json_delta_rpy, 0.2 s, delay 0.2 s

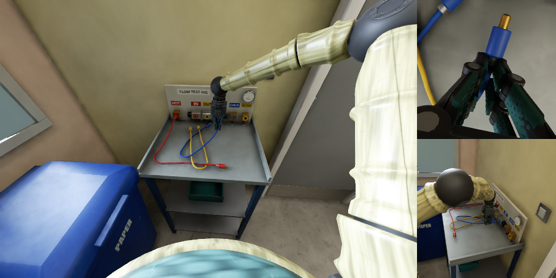R 798 -110 69, 7 -2 -100, -22 -98 0, 10. Base. Head -4 40. Camera 135 -7 533, 76 -5 -65, -7 -100 0

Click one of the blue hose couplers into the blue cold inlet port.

{"arm": {"position": {"x": 5.3, "y": -2.7, "z": -0.8}, "grip": 0.00}}
